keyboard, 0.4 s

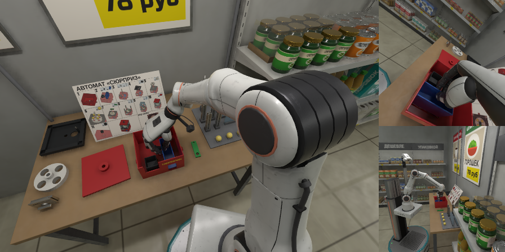R -126 633 393, 5 100 0, -95 5 -30, 0, tips 21 57 176, 33 76 178, 9 76 177, -15 61 79, -31 60 72. Base. Camera 722, 0 77 64, 100 0 0

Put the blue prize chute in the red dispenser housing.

> d4 f4 w2 j2
